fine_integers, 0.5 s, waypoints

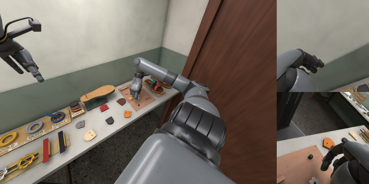R 413 -427 36, 0 -1 -100, -22 98 -1, 15, tips 18 25 107, 26 68 109, 6 44 75, -13 40 67. L 603 -52 340, 0 0 -100, -100 0 0, 96, tips 17 13 122, 29 -106 123, 6 -107 125, -18 -107 121. Camera 103 -63 538, 46 -55 -69, -77 -64 0
41284,-42701,3630,3407,-31210,116,1487,1756,2463,10727,2588,6795,10905,560,4405,7517,-1311,4042,6710,60310,-5223,33958,22220,-22207,-4,9600,1684,1263,12196,2906,-10597,12349,560,-10689,12459,-1799,-10703,12099

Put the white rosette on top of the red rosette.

41308,-42748,1220,3347,-31238,91,1504,1679,2368,10769,2583,6811,10911,560,4412,7461,-1313,4042,6721,60296,-5207,33979,22224,-22205,-2,9600,1684,1263,12196,2906,-10597,12349,560,-10689,12459,-1799,-10703,12099
